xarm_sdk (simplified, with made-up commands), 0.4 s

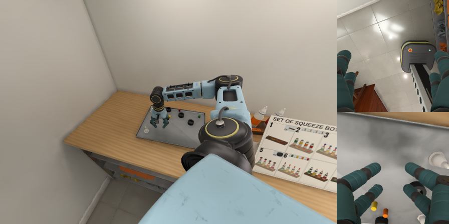R 405 -404 79, 0 0 -100, 85 52 0, 33, tips 19 -24 131, 19 24 131, -19 24 131, -19 -24 131. L 455 342 264, 0 0 -100, 0 -100 0, 112, tips 19 66 131, 19 -66 131, -19 -66 131, -19 66 131. Base. Head -54 44. Camera 101 -67 625, 41 -58 -70, -81 -58 0
right.set_servo_cartesian([404.8, -404.1, 78.9, -179.9, 0.1, 121.4])
right.set_gripper_position(248)
right.move_thumb(18.6, -24.3, 130.8)
right.move_index(18.6, 24.5, 130.8)
right.move_middle(-18.6, 23.8, 130.8)
right.move_ring(-18.6, -23.9, 130.6)
left.set_servo_cartesian([455.1, 342.5, 264.2, 179.9, 0.1, 0.0])
left.set_gripper_position(850)
left.move_thumb(18.6, 66.1, 131.0)
left.move_index(18.6, -66.1, 131.0)
left.move_middle(-18.6, -66.1, 131.0)
left.move_ring(-18.6, 66.1, 131.0)
base.move(0.0, 0.0, 0.0)
head.move(-54.5, 44.2)

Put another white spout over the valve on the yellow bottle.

right.set_servo_cartesian([404.7, -403.6, 79.0, -179.8, 0.0, 121.4])
right.move_thumb(18.6, -24.2, 130.8)
right.move_index(18.6, 25.1, 130.8)
right.move_middle(-18.6, 23.9, 130.8)
right.move_ring(-18.6, -23.7, 130.5)
left.set_servo_cartesian([455.1, 343.1, 264.0, 180.0, 0.1, 0.0])
base.move(67.0, 23.6, 1.0)
head.move(-54.3, 44.3)
